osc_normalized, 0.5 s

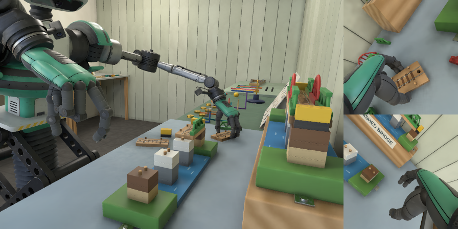R 467 -292 204, 1 0 -100, 98 19 1, 65, tips 16 6 124, 24 87 125, 6 86 125, -10 41 65, -21 39 60. L 583 407 18, 0 0 -100, -90 44 1, 60, tips 15 -10 124, 24 -84 125, 6 -85 125, -10 -40 66, -21 -40 59. Base. Camera 770 -601 331, -38 89 -23, 92 40 2

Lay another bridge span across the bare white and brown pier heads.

[0.000, 0.000, 0.000, 0.000, 0.000, 0.000, -0.36, 0.000, 0.000, 0.000, 0.000, 0.000, 0.000, 0.000, 0.000, 0.000, 0.000, 0.000, 0.000, 0.000, 0.000, 0.000, 0.001, 0.002, -0.009, 0.000, 0.000, 0.000, 0.18, 0.003, -0.070, -0.003, -0.005, 0.033, 0.000, -0.001, 0.028, -0.002, 0.000, -0.004, -0.017, 0.001, 0.005, -0.009, 0.000, 0.000, 0.000]
